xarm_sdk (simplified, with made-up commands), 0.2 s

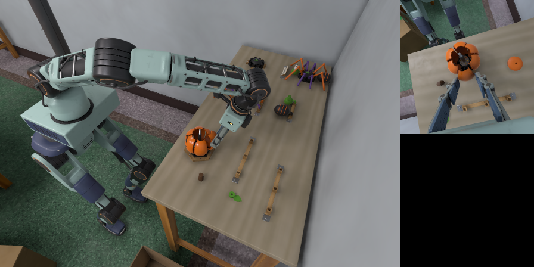R 557 148 917, -31 0 -95, 0 100 0, 47. Base. Camera 720 -367 1569, -27 59 -76, 90 43 1
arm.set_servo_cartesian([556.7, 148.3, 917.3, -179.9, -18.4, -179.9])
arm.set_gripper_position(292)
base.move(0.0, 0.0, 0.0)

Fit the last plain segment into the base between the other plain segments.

arm.set_servo_cartesian([548.2, 147.6, 912.3, -180.4, -18.6, -179.7])
arm.set_gripper_position(258)
